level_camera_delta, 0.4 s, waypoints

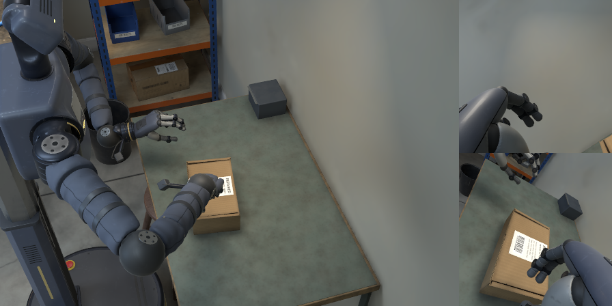R -76 1358 1057, 0 100 0, 13 0 99, 31, tips 15 24 124, 24 70 125, 7 70 125, -10 40 66, -21 39 59. L -170 1375 1353, 87 48 13, -47 88 -6, 43, tips 15 -18 124, 23 -76 125, 6 -76 125, -10 -40 66, -22 -39 60. Base. Camera 1543, 0 74 68, 100 0 0

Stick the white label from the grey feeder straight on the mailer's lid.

done
